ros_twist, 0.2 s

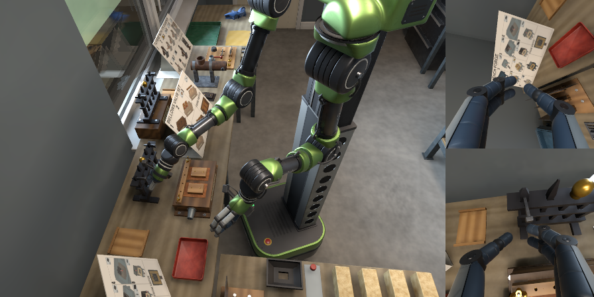R 683 -10 181, 53 -25 -81, -42 -91 1, 23, tips 0 -20 145, 12 19 147, -12 19 147. L 469 360 338, 78 28 -55, -49 -27 -83, 12, tips 0 15 146, 12 -14 147, -12 -14 147. Base. Camera 514 754 1214, -14 -63 -77, -96 28 -6

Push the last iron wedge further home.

right_twist: {linear: {x: 0.008, y: -0.009, z: -0.005}, angular: {x: 0.00, y: 0.00, z: 0.00}}
right_gripper: {position: 0.022}
right_thumb: {thumb_x: 0.000, thumb_y: 0.000, thumb_z: 0.000}
right_index: {index_x: 0.000, index_y: 0.000, index_z: 0.000}
right_middle: {middle_x: 0.000, middle_y: 0.000, middle_z: 0.000}
left_twist: {linear: {x: 0.000, y: 0.000, z: 0.000}, angular: {x: 0.00, y: 0.00, z: 0.00}}
left_gripper: {position: 0.012}
left_thumb: {thumb_x: 0.000, thumb_y: 0.000, thumb_z: 0.000}
left_index: {index_x: 0.000, index_y: 0.000, index_z: 0.000}
left_middle: {middle_x: 0.000, middle_y: 0.000, middle_z: 0.000}
cmd_vel: {linear: {x: 0.000, y: 0.000}, angular: {z: 0.00}}
